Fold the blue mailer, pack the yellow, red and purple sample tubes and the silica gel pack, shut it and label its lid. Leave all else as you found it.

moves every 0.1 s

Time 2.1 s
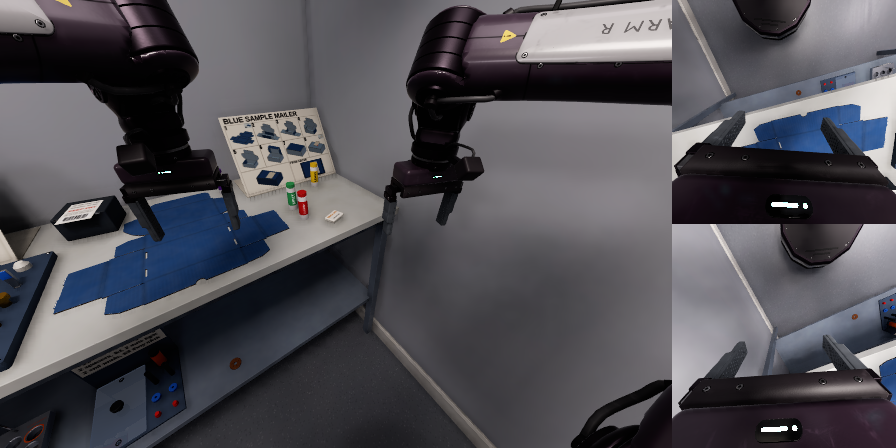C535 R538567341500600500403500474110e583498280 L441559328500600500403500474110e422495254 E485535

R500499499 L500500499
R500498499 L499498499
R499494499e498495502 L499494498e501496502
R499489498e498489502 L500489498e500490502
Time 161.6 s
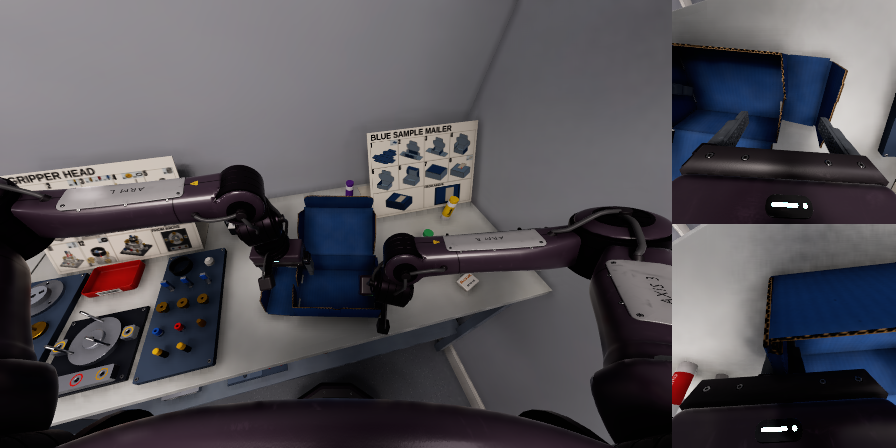C549 R527654326501589546400500503009e596566297 L469631324513599509401513503108e392550292 E500549

R499508500 L476482497491502483500
L475490500495501485500
L483497499497500491500
L494499500
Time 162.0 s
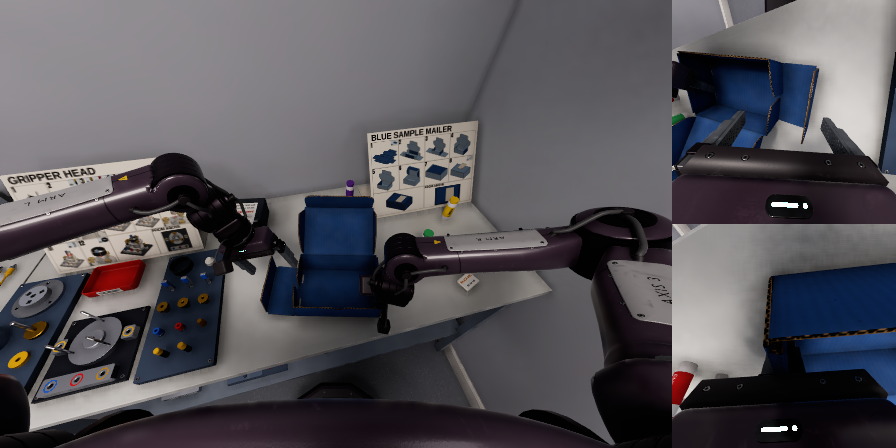C549 R528655326501589546400500503009e598566296 L460626323533594499406533503110e381551278 E500549

L500499501500500499500
hold
L501500499
hold
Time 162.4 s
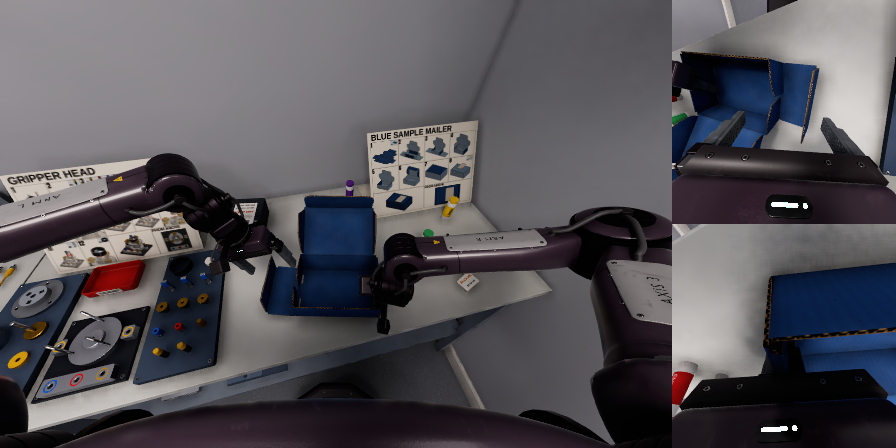C549 R527655326501589546400500503009e597566296 L459626324534594499406534503110e380552277 E500549

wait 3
L501501501
hold
L500500500
hold
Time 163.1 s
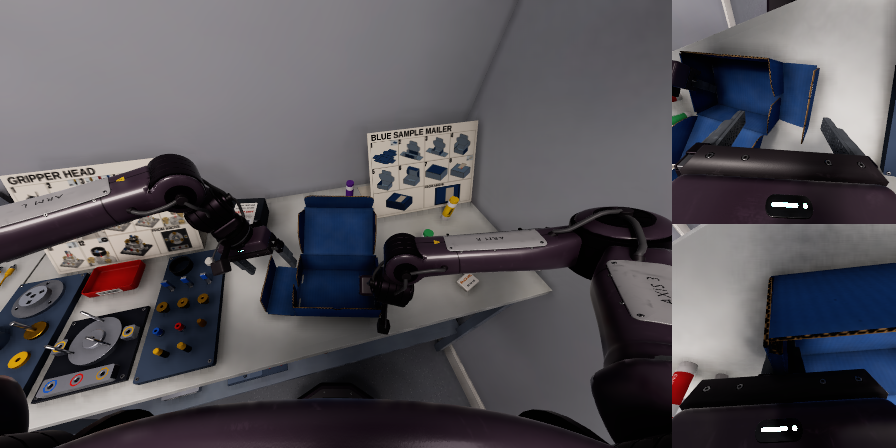C549 R527655326501589546400500503009e597566296 L460627324534594499406534503110e380552278 E500549

hold
L503514499500500506500
L505529499500500511500
L506534500500500512500
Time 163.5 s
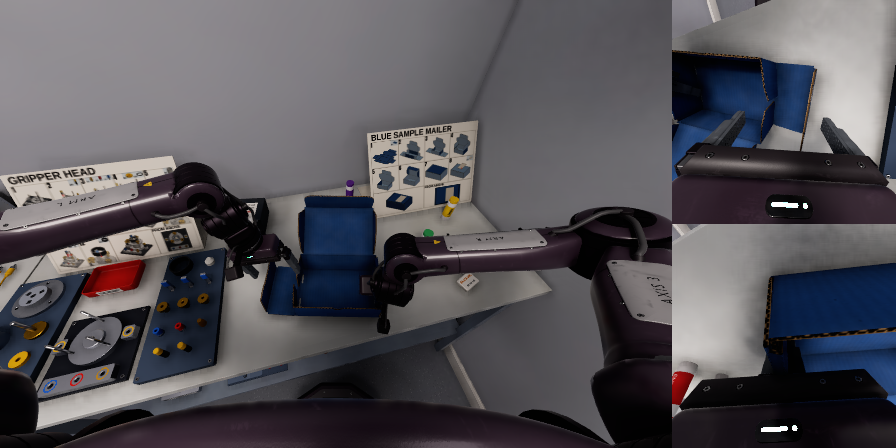C549 R527655326501589546400500503009e597566296 L461635324524597499403524503110e384553283 E500549

L505533500501500512500e522505525
L505533498501500512500
L505531499501499512500
L505531499500499509500
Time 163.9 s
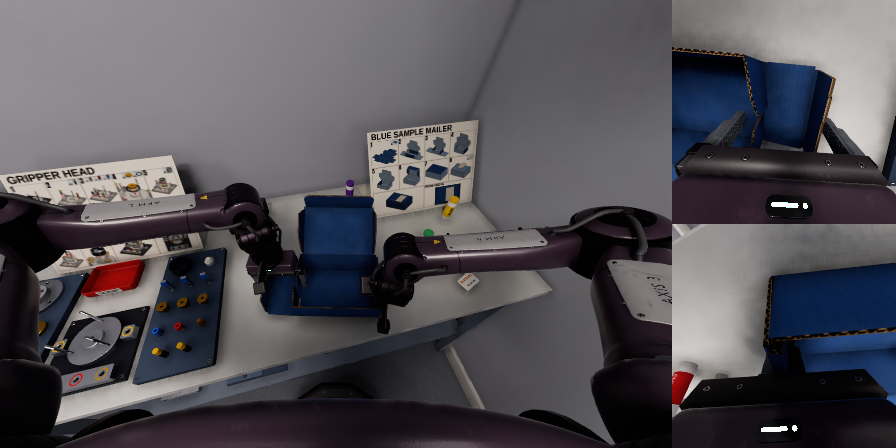C549 R527654326501589546400500503009e597565296 L463649323507600500400507502110e394556293 E500549

L506528499500500505500
L504520499
L503511500
L504505499
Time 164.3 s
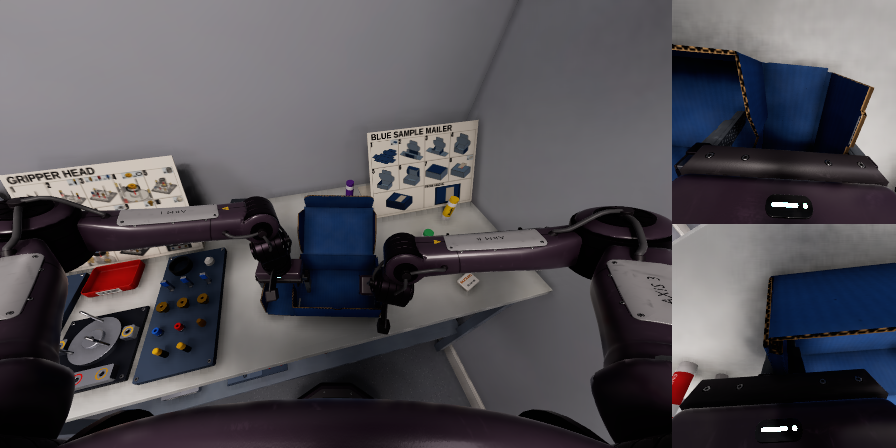C549 R527654326501589546400500503009e597565296 L465657323503600500400503502110e399561297 E500549

L506502499
L508501499
L509501500
L507500500
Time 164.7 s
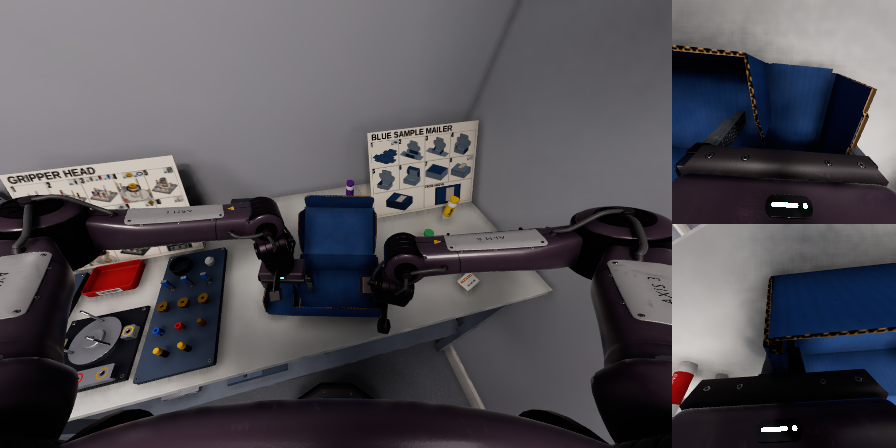C549 R528654326501589546400500503009e597565297 L466657323503600500400503502110e401561298 E500549

L508499500
L508493500
L509485500500500497500e499493500
L510479499500500496500e497489499
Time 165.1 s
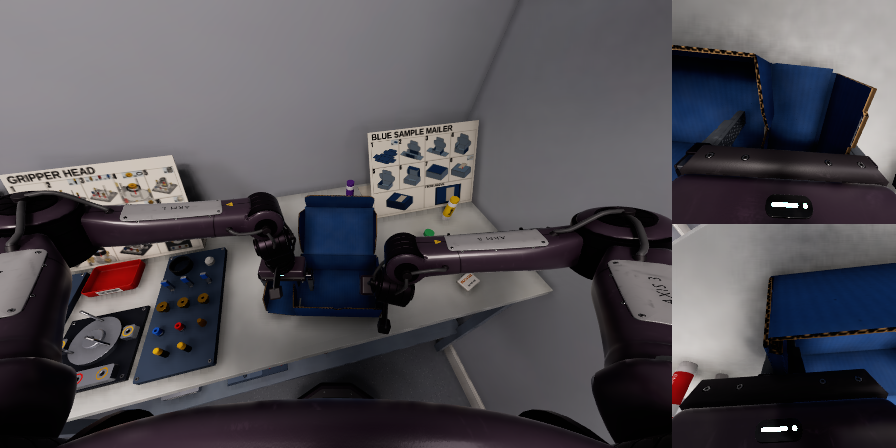C549 R528654326501589546400500503009e598565296 L467653323503600500400503502110e401559298 E500549

L512477499500501496500
L514477499500501496500
L512480500500500495500
L498493500500500491500
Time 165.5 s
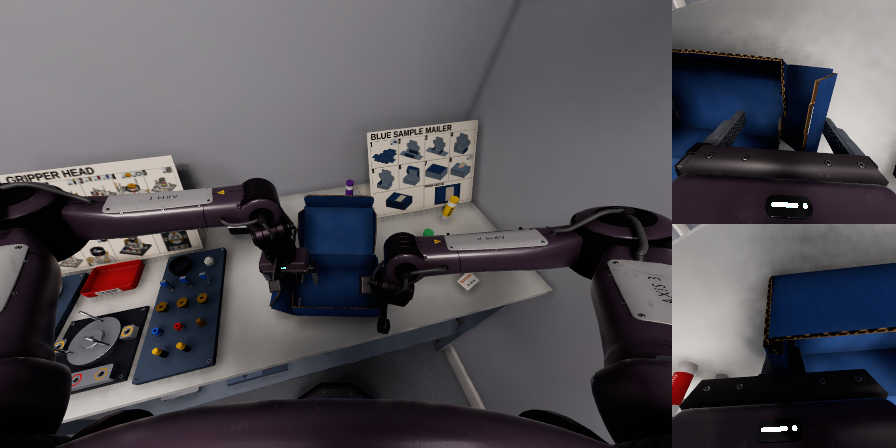C549 R527654326501589546400499503009e597565296 L471644323510600500401510502110e400555298 E500549

L483507500500500487500
L480513500500500487500
L485513500500500489500
L494511500499500491500
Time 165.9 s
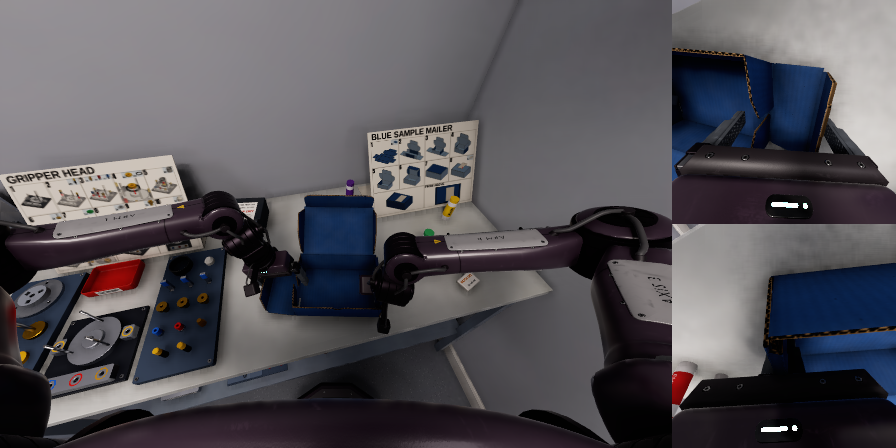C549 R528654326501589546400500503009e598565296 L464650323528596499404528502110e387559286 E500549

L500508500499500492500
L501504500500500495500
hold
hold
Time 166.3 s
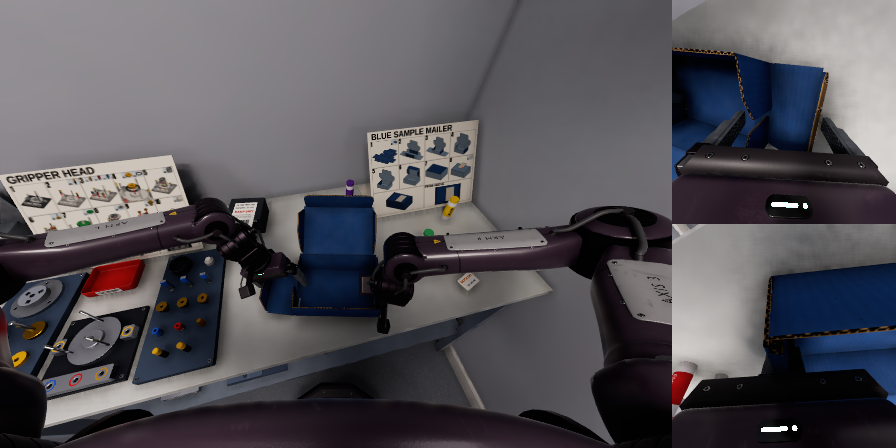C549 R527654326501589546400500503009e597565296 L464651323534594499406534502110e384561283 E500549

L501500499500500499500
L502500500
L506500500
L511499500
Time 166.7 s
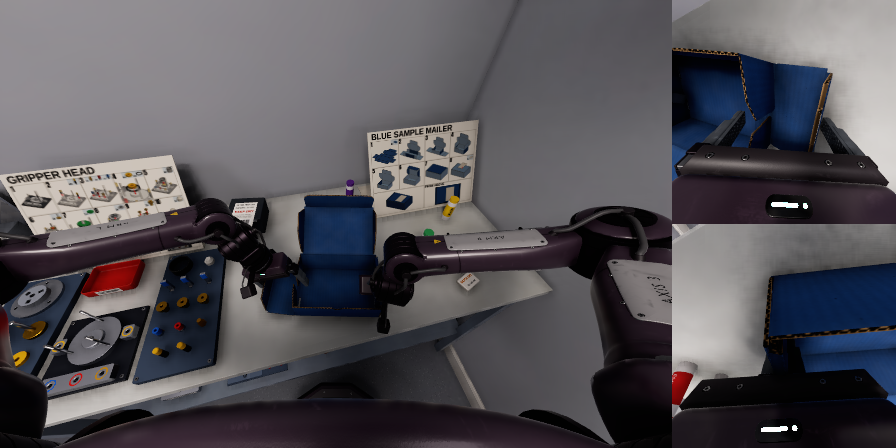C549 R527654326501589546400500503009e597565296 L466651323535594499406535502110e385561283 E500549

L511490499500500495500
L508481499500500490500e490494488
L507477499500500488500
L508477499500500486500
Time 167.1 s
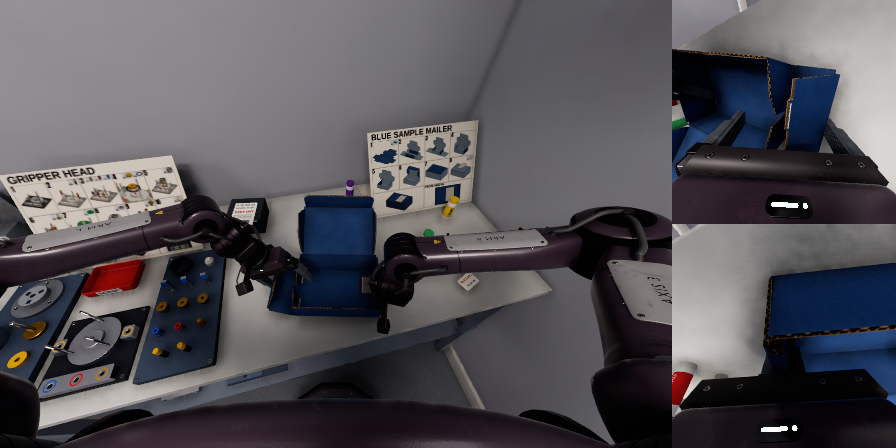C549 R527654326501589546400500503009e597565296 L469643323548588499412548502110e382560280 E500549

L509479500500500483500
L509481500499500480500
L511487500499500479500
L511494500500500480500
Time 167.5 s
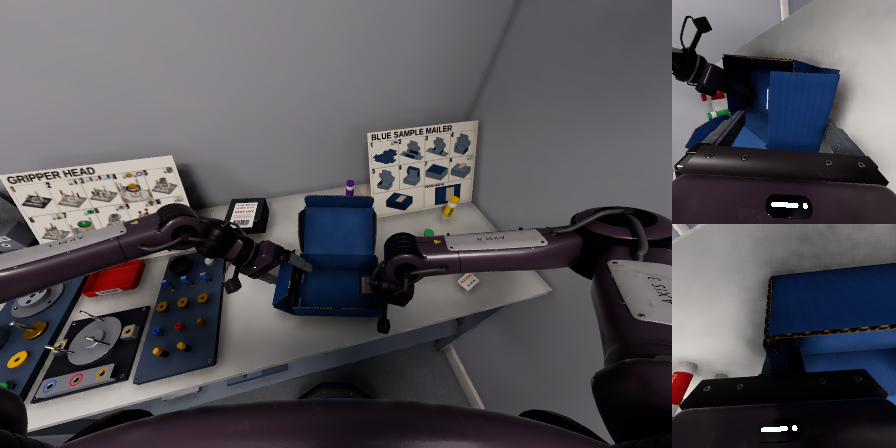C549 R528654326501589546400500503009e598565296 L473636323571570498430572502110e377562271 E500549

L507499500500500487500
L504501499500500495460
L503501499500500499460
L502501499500500500460
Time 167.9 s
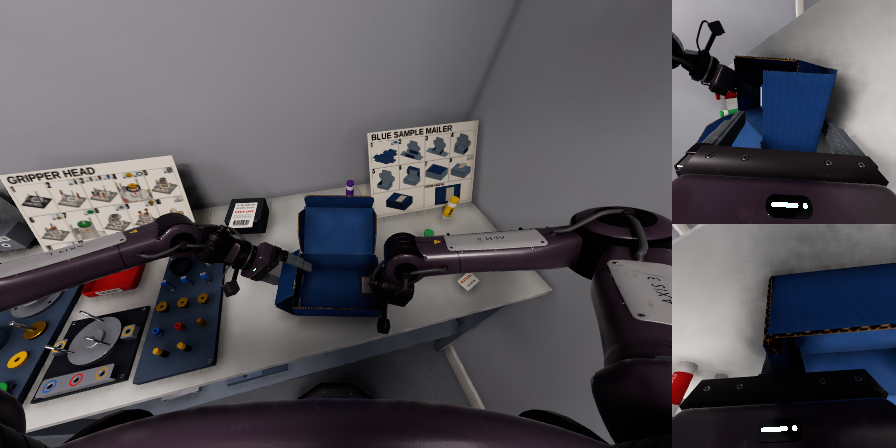C549 R528654326501589546400500503009e597565296 L474637323577564498436577502109e376563269 E500549

hold
L502500500500500500460
L501499500500500500460
L504497500500500499490
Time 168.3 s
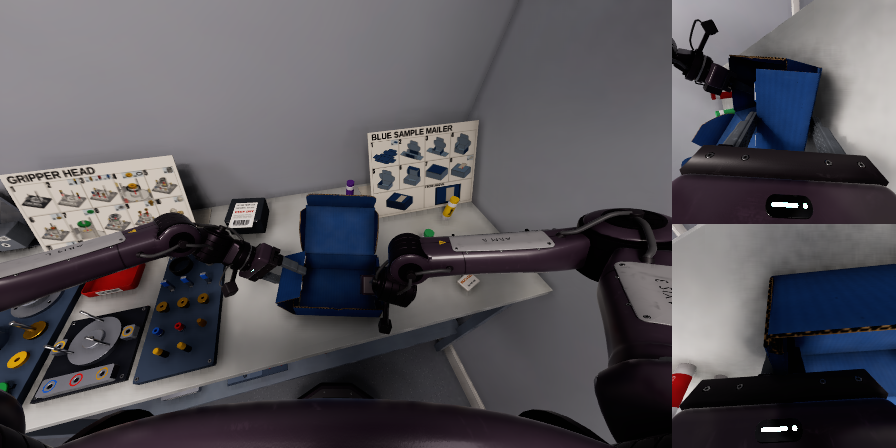C549 R528654326499589546400498502009e599565295 L472638323575566498434575502075e376563269 E500549

L508496500500500497490
L510496499500500498490
L511498499500500506490
L509502499500500516490
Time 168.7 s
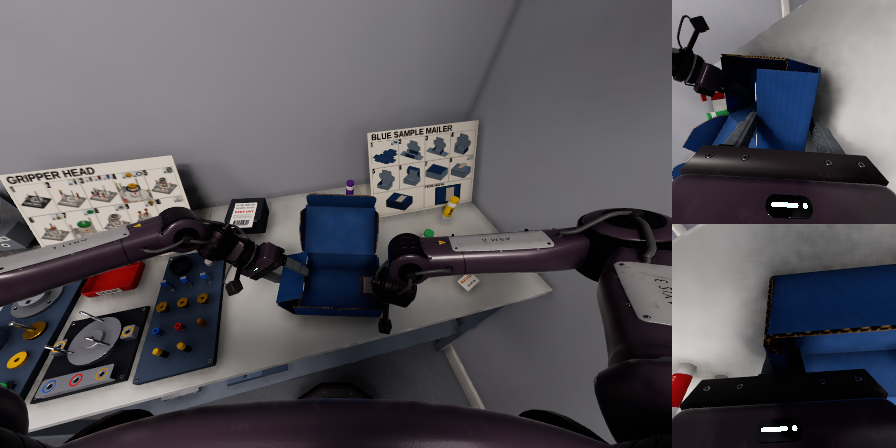C549 R528654326499589546400498502009e599565295 L473639323567575499425567502072e377562271 E500549

L509502499500500520490e517490531
L510503499500500521490e523490536
L508507499500500522490
L506511499500501522490
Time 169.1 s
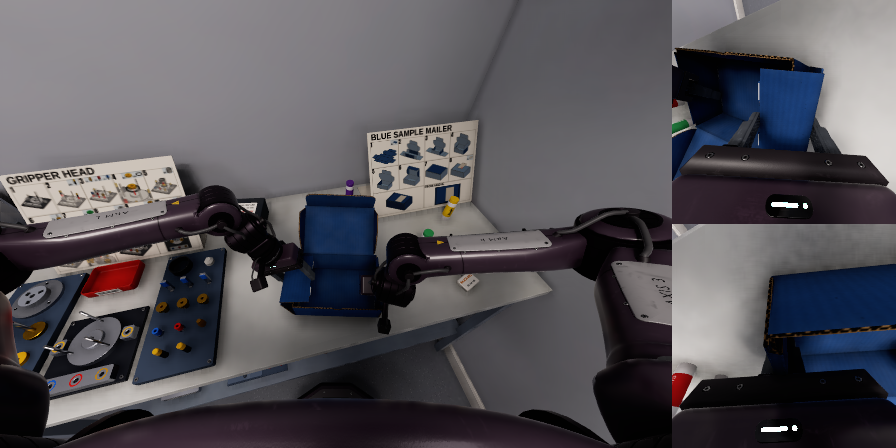C549 R527654326500589546400499503009e598565295 L475642323536593499407536502067e386559285 E500549

L504517499500501523490
L502521499501500523490
L498529499501500521490
L494538499500501518490
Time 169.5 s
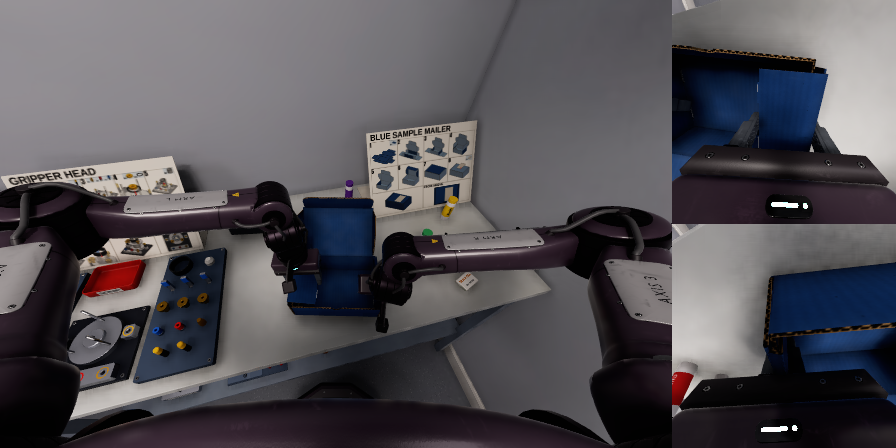C549 R526655327501589546400499503009e596566298 L478648324509600501400509503067e403558302 E500549

L488534499499500512500e523509512
L482522498e509504504
L478520499
L476520499
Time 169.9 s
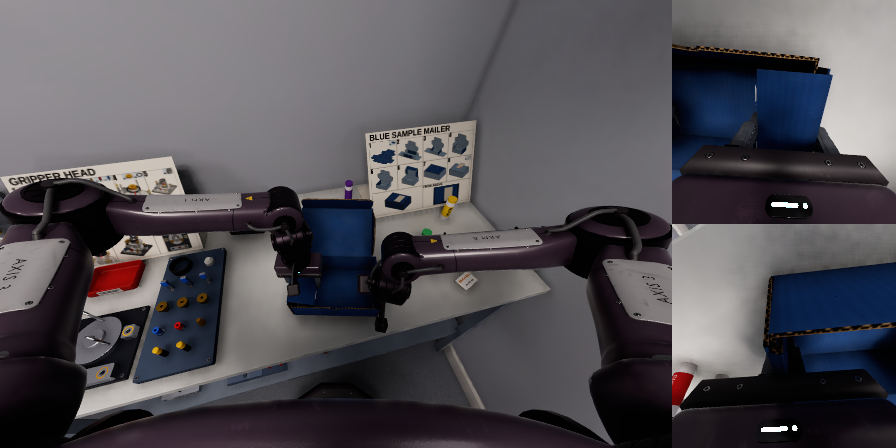C548 R526655327501589546400499503009e595566298 L476650325504600501400504503066e407558304 E500549

L479519499
L481518499
L481513498499500507490
L482511498499500507490
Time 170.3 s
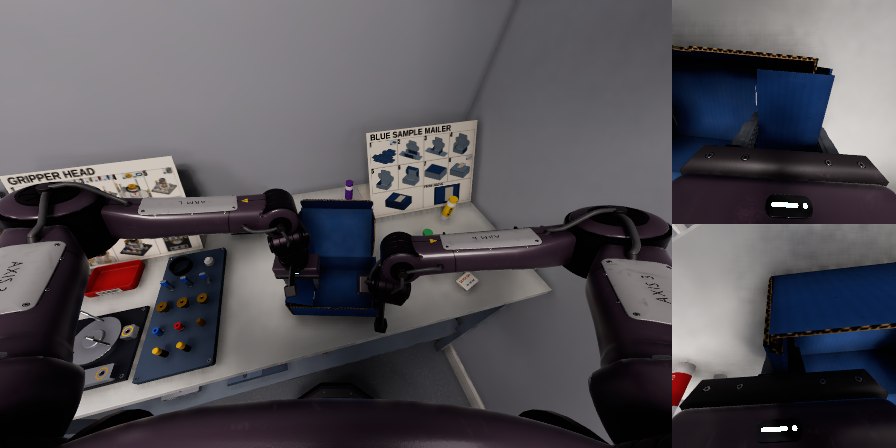C549 R526655326501589546400499503009e595566298 L476651324506600501400506503064e406558302 E500549

L483511498499499507490
hold
hold
L488507498499500505521
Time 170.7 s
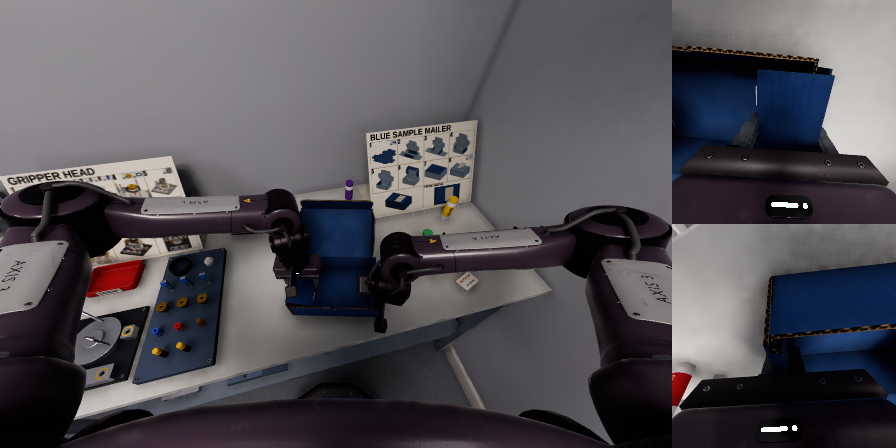C549 R526655326501589546400499503009e595566298 L476651324504600500400504503063e407558303 E500549

L494504498
L499501499
L503498499500500505525
L507497499
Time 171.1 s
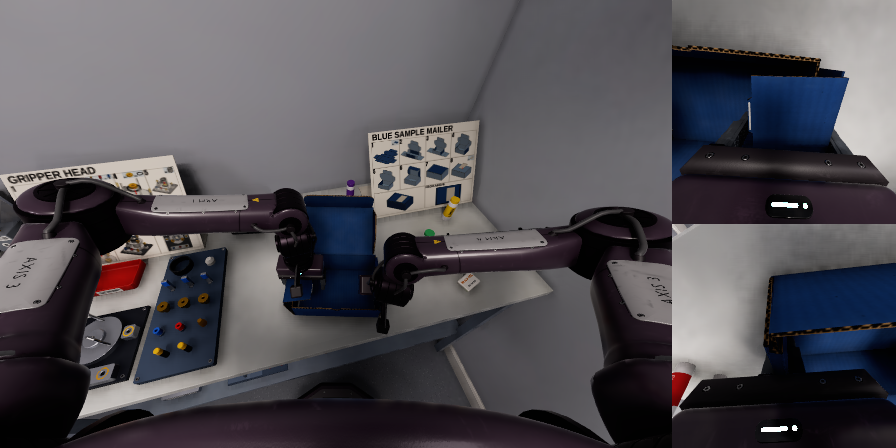C549 R527655326501589546400499503009e597566296 L478651323501600500400501503088e411558304 E500549

L504497500500500501517
L504495500
L506492499500500499500
L508491499500500498500
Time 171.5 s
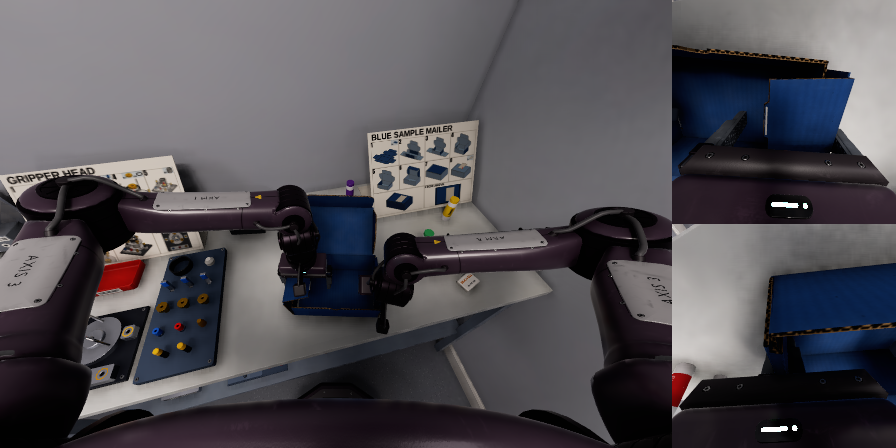C549 R527655326500589546400499503009e597566296 L480649323502600500400502503106e412558304 E500549

L508490499500500497500
L506485499500500495500
L503481499500500492500
L501483500500500487500
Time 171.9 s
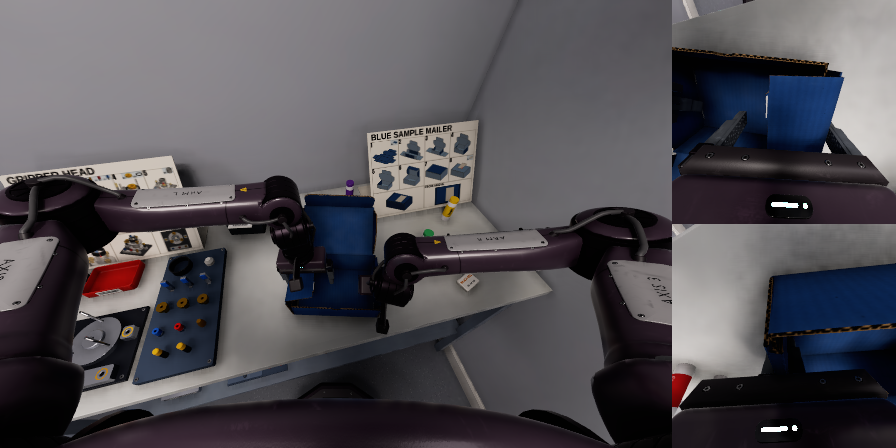C549 R527655326500589546400498503009e597566296 L482642323512599500401512503106e407556302 E500549

L500488500499500482500
L499491500499500480500e462506472
L499491499500500480500e465506470
L499491499500500480500e468506469
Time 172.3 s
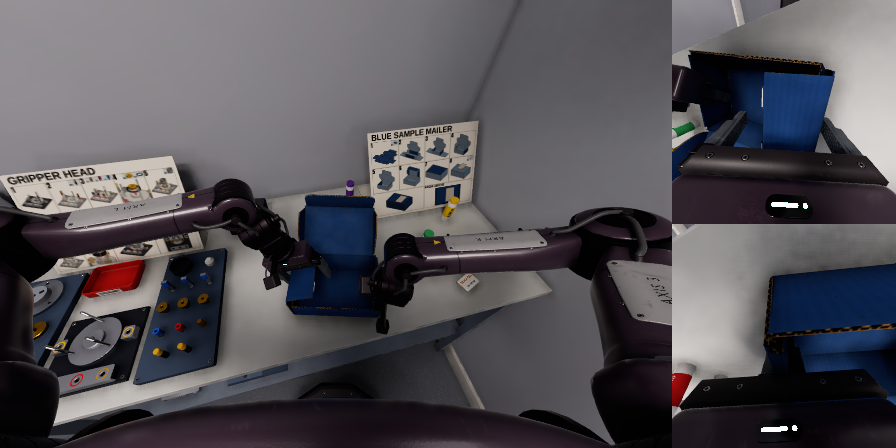C549 R527655326501589546400499503009e598566296 L481638323541591499409541503106e391559290 E500549

L498491499499500480500
L497491500499500480500
L497491500499499480500
L497492500500500481500
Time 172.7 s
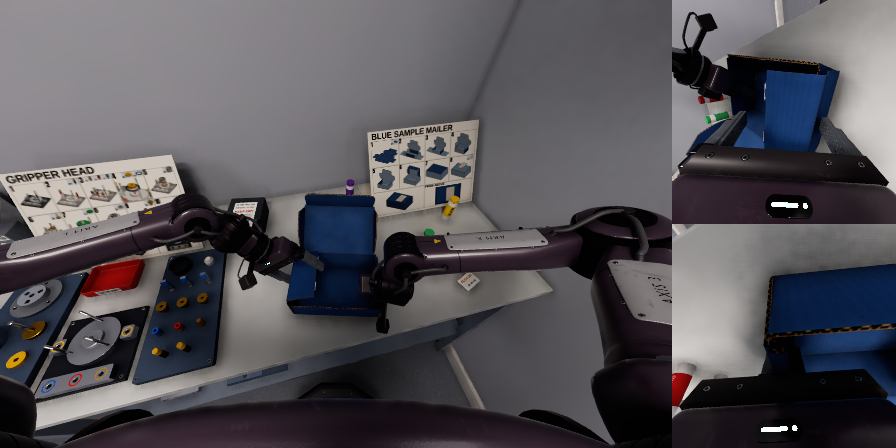C549 R527654326501589546400499503009e598565296 L480633323567574498426567502106e380561277 E500549

L497494499500500482500
L498496500500500489500
L500499500500500496500
hold
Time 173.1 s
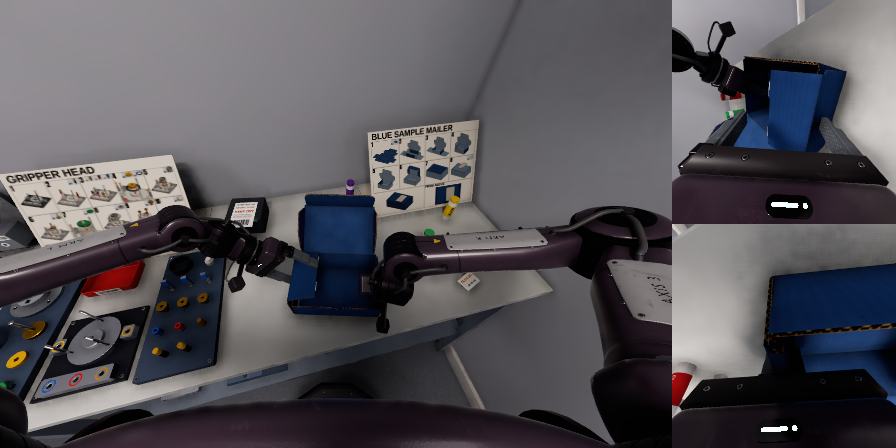C549 R527654326501589546400499503009e598565296 L478632323576565498435576502106e377563270 E500549

L502500499
hold
hold
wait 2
L503500500
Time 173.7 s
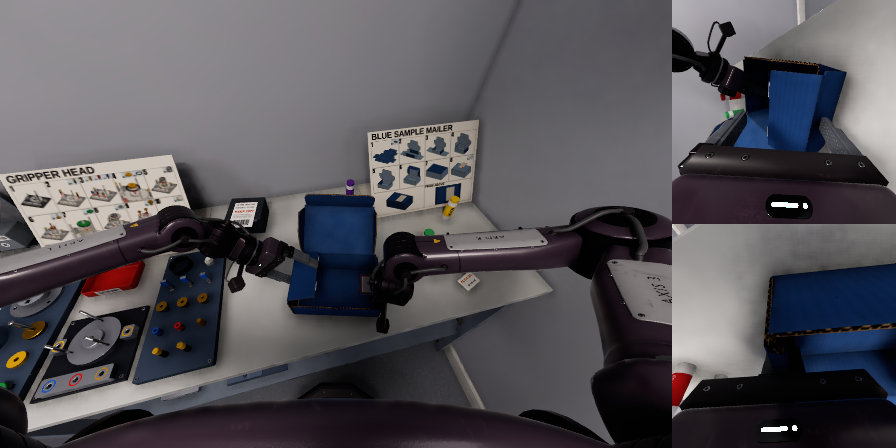C549 R527654326501589546400499504009e597565296 L478632323576565498435576502106e377563270 E500549

hold
hold
hold
L500499501499501499483
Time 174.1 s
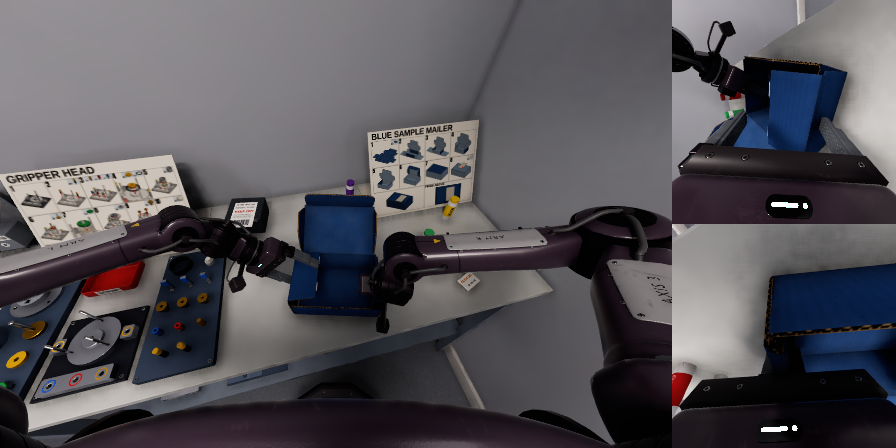C549 R527654326501589546400499504009e597565296 L479632323576565498435576502106e377563271 E500549

L499499502499501499471
L498501502
L497504501500500500460
L497505500500500500471
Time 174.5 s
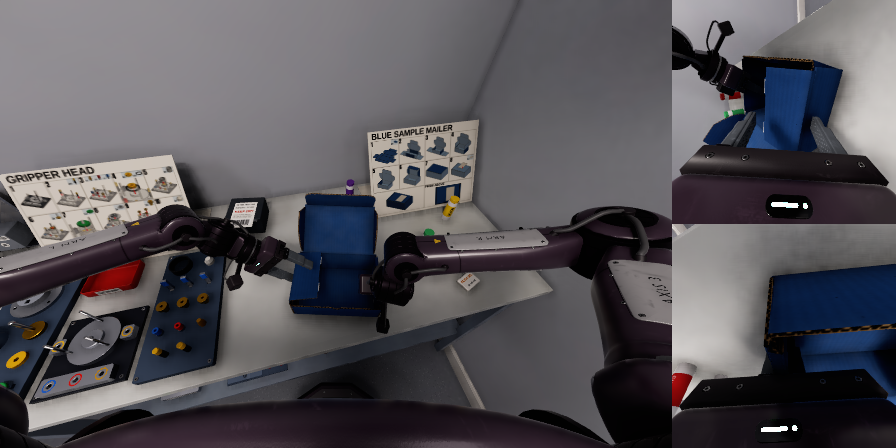C549 R527654326501589546400499504009e598565296 L477633324577564497436577502072e377563271 E500549

L497505499500500500472
L496506499
L498505499
L497506500
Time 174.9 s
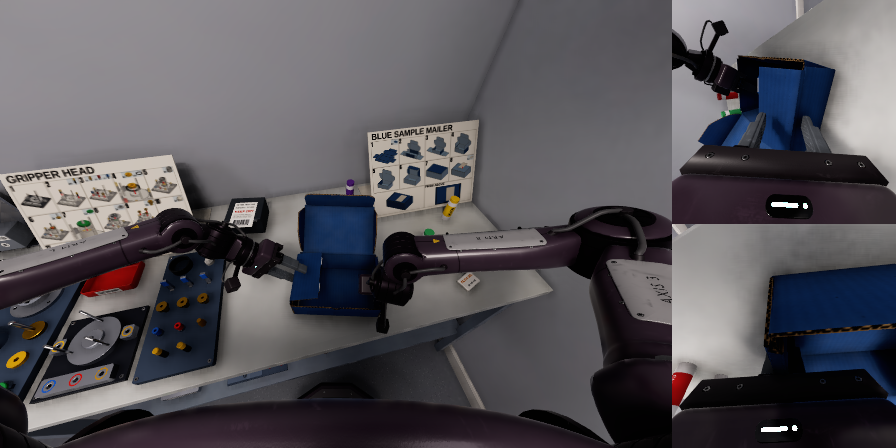C549 R527654326501589546400500504009e597565297 L475635324577564497436577502051e377563270 E500549

L497505500500500500494
L499503500
L502501500500500502500
L504503499500500510500
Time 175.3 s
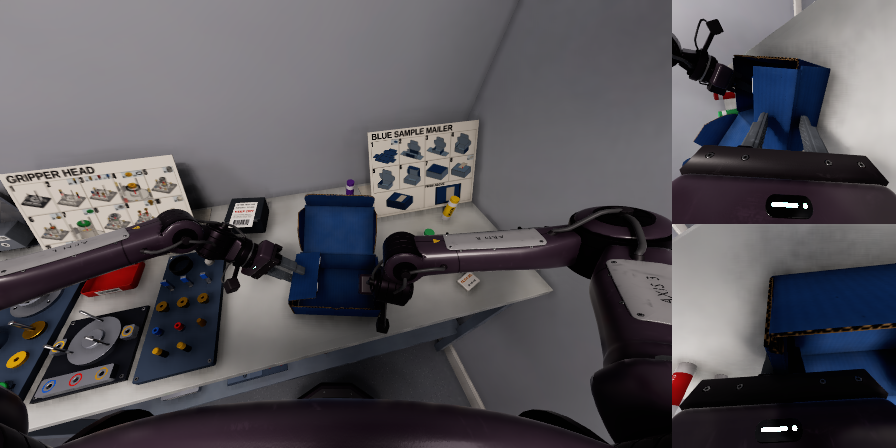C549 R527654326501589546400499504009e597565297 L474637324575566497434575502045e377564270 E500549

L505505499501500520500
L505505499501501524500e517490530
L504506500501501525500e522489534
L503510500501500525500e528492537
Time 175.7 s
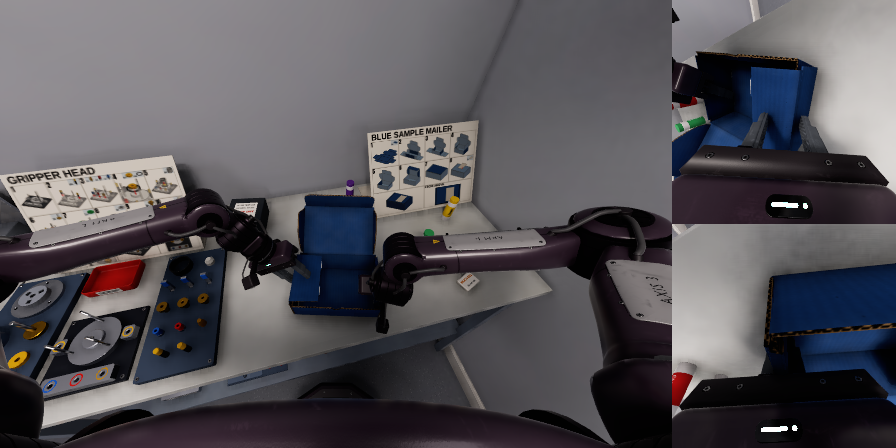C549 R527655326501589546400499504009e597566297 L475640324547588498412547503045e383561281 E500549

L503513500501500525500e534493539
L503517499501500525500
L503521499501500525500
L502525499501500522500
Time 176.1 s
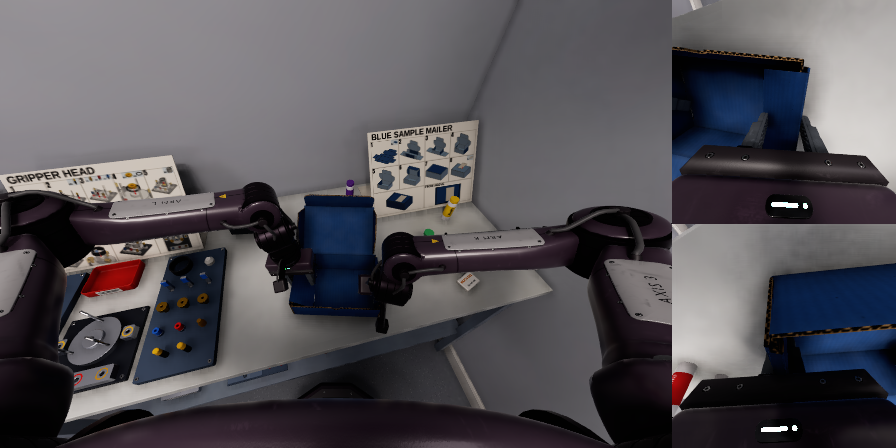C549 R527654326501589546400500504009e597566297 L476648324512599499401512504045e400559297 E500549

L501526500501500517460
L498517500500500509460
L494506499500500503460
L490501500500500501460
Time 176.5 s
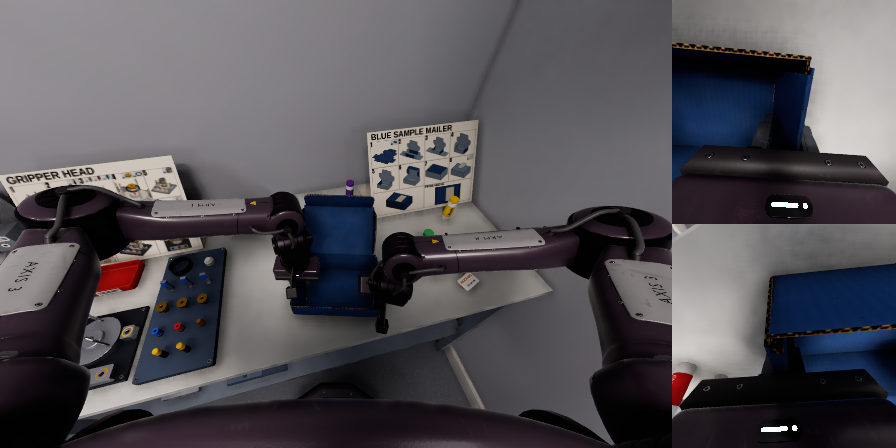C549 R527654326501589546400499504009e597566297 L474654324500600499400500503023e409561303 E500549

L492500500
L499498500
hold
L502497500
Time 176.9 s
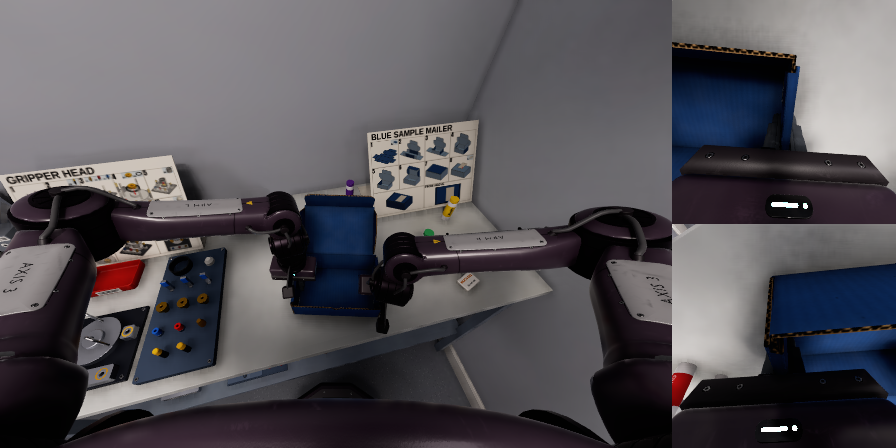C549 R527654326501589546400499504009e597566296 L472654324499600499400499504009e408560302 E500549

hold
hold
hold
hold
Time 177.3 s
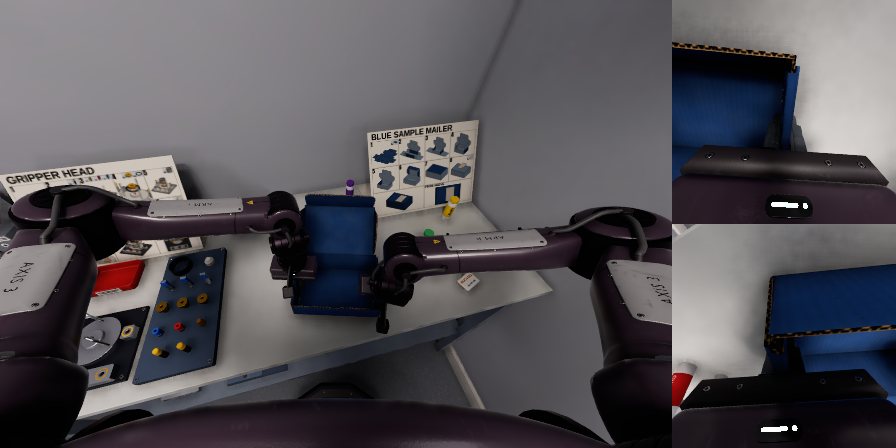C549 R527654326501589546400499504009e597566296 L472654324499600499400499504009e408560302 E500549

L502499499500500498515
L502500499500500498510
hold
L502500500502500498500
L501499502509500498500
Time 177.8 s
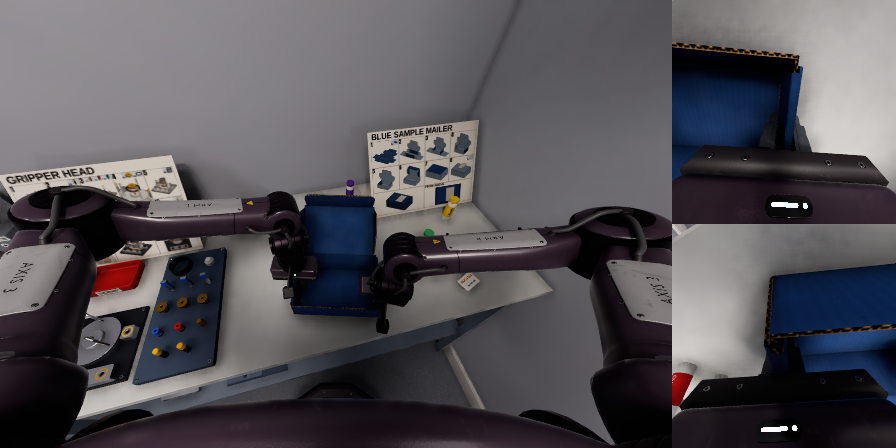C549 R527654326501589546400499504009e597566296 L473654324500600500400500504019e408560302 E500549

L499498505517500499500e489497494
L500497507521500499500e490496495
L500496508522500499500
L500497507521500499500
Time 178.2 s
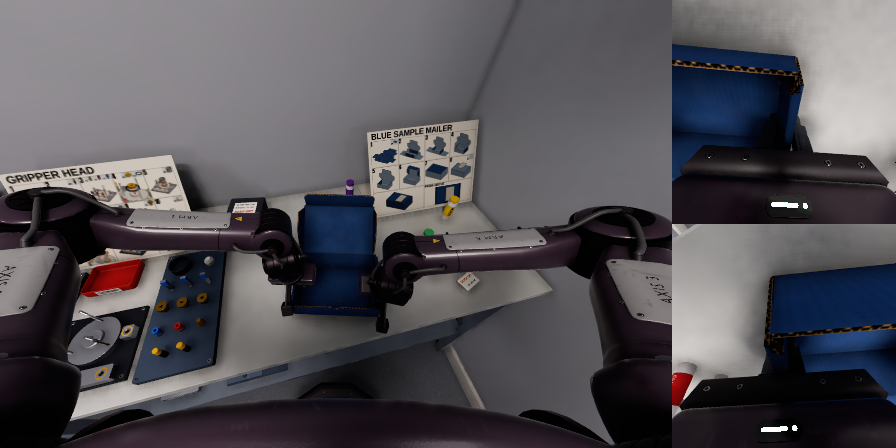C549 R527654326501589546400499504009e597565297 L473653327502596529400501504019e403559300 E500549

L500497507519499500500
L500502504512499500500
L500507501505500500500
L499510500
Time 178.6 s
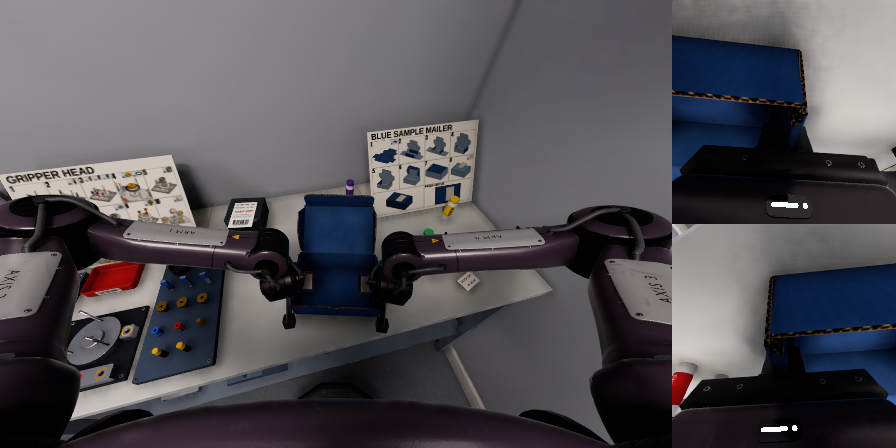C549 R527654326501589546400500504009e597566297 L473653329502588547400501503019e402562299 E500549

L499511499500500501481
L499512499
hold
L499510500500501500500
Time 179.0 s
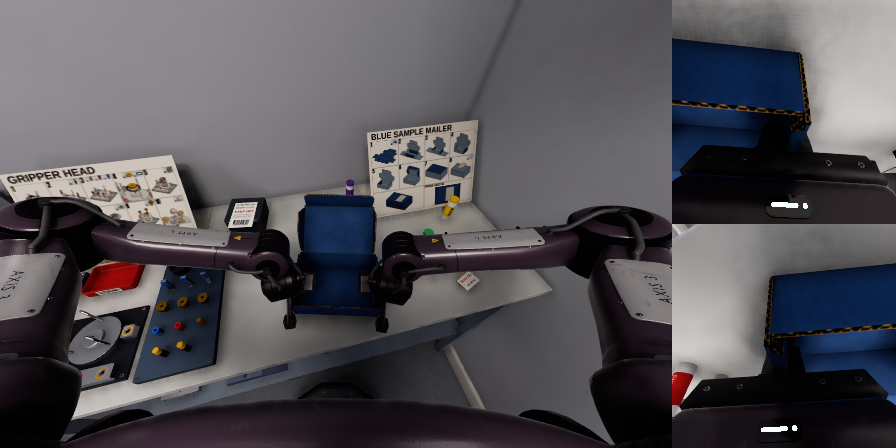C549 R527654327501589546400500504009e596566297 L473654329502589546400501503016e403562299 E500549

R501508499502499500525 L498510500501501500518
R501510499 L501511500
R501511499
hold
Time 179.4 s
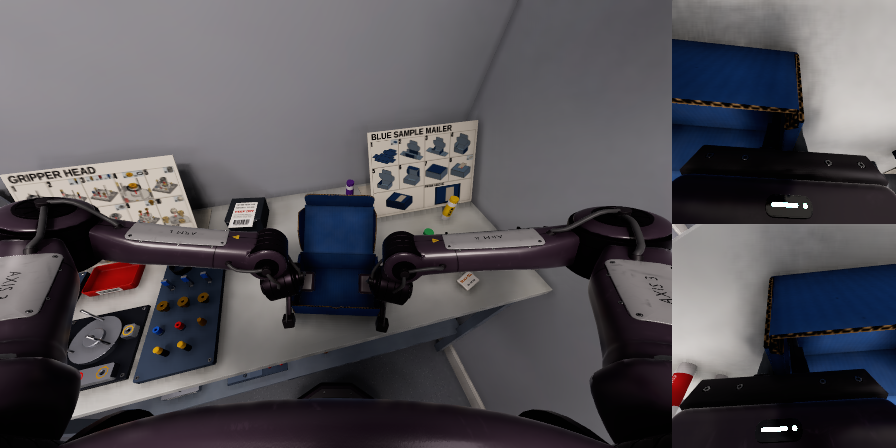C549 R527654327501589546400499504023e597566297 L473655329502589545400501504017e402562299 E500549

L501510500502500500500
hold
R501509499500499500500 L501508500501500501500
R501498497493499500500 L500498498493500501500e504493503
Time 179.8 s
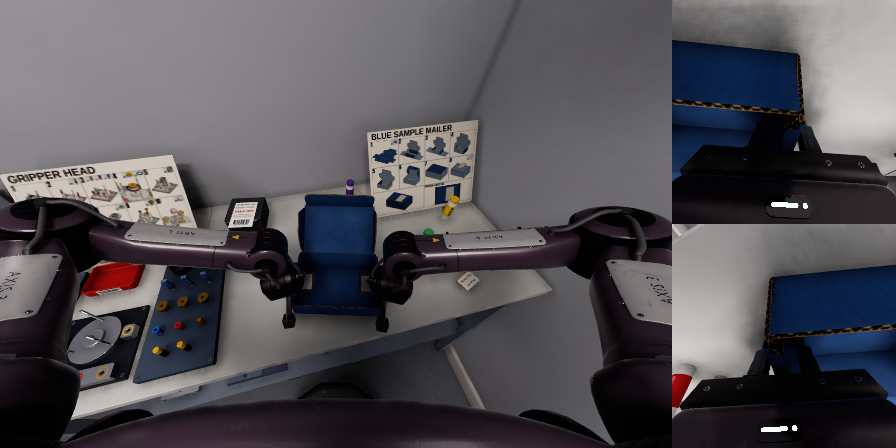C549 R527655326501590544400499504034e597566297 L473655329503590544400501504034e402562299 E500549

R501484496485500500500 L500484495484500501500
R499470494481500501500e497477504 L501469493481500501500
R499462488480500501500e495465506 L500462488479500501500e505473504
R499459486480500500500e497477504 L499460485479500501500e509466505
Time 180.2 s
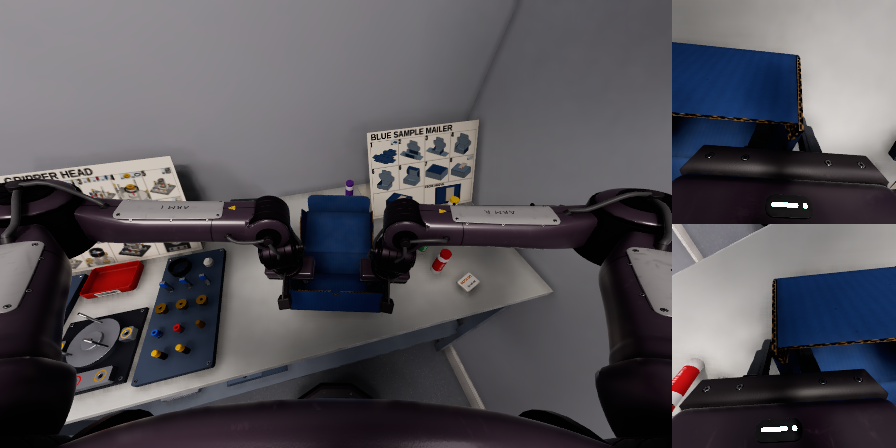C549 R527644322500598518400499504034e596556297 L472644325502598517400501504034e403554299 E500549

R501460489481497500523e493459503 L498461486481503502526e511461504
R512469510489482499500e495442498 L493470491489518502500e504455497
R525478533499465499500e500452492 L486482495496534500500e497461490
R532485541503457499500e505472490 L481488496499540500500e490475487
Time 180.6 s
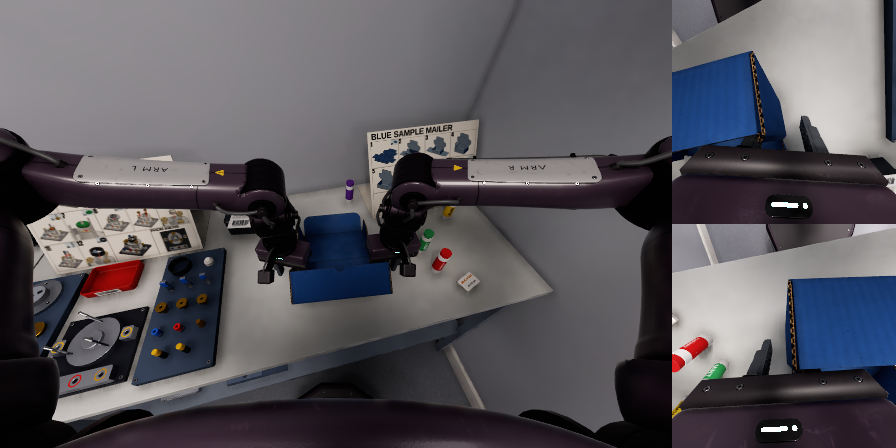C549 R532631327499600503403500477042e596537296 L470631321502600501405502530056e404536297 E500549

R536488543504456497500e506484491 L479490495500542500500e486486487
R546491545505457494500e506489492 L471493493500543501500e482491484
R499500498500502500500e499501501 L499500499500501500500
R491504481498519503489
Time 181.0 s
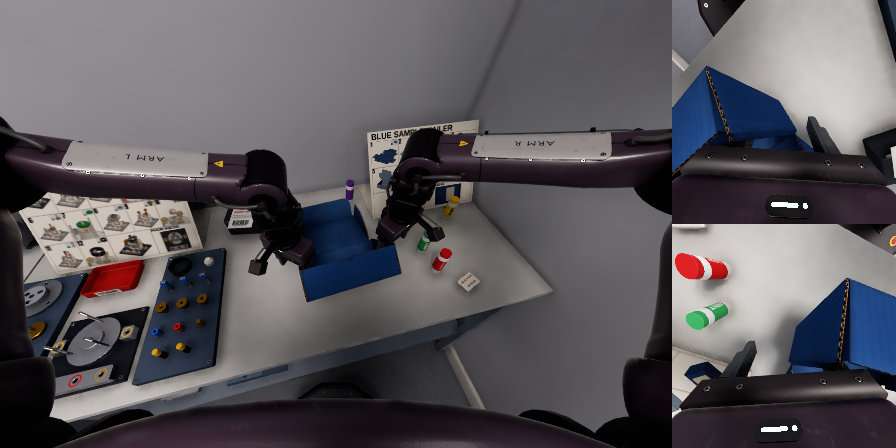C549 R535627338501600507418504443069e593533295 L473628323503600503412501548062e406532298 E500549

hold
hold
hold
hold
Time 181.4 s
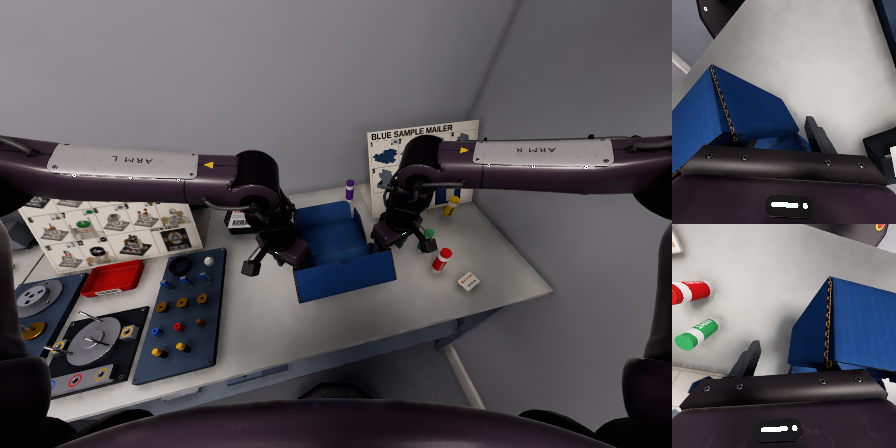C549 R533628336498600506415501448068e595534295 L472628323505600504414503551061e404533296 E500549

R503500499500499500495 L499500499499501500495
L498500498
hold
R503500499500500499505
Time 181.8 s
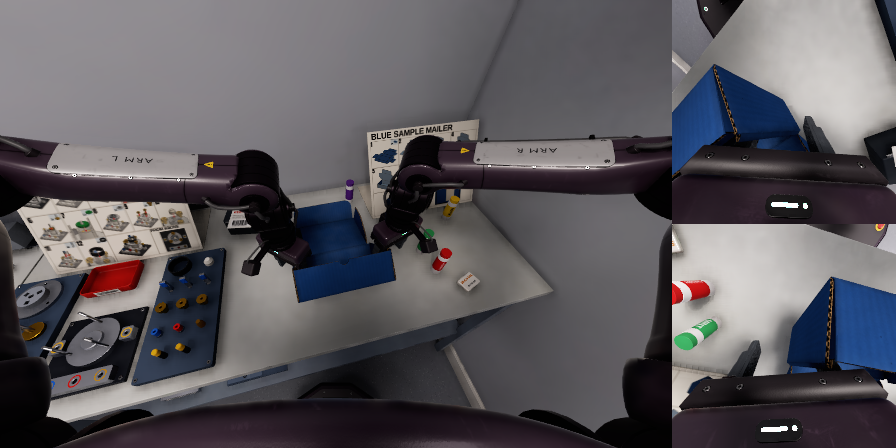C549 R533628335497600506415501447068e595534295 L472628323505600504414503551057e404533296 E500549

hold
R504500500 L496500497
hold
R503501498502500500500 L496502498501501500500
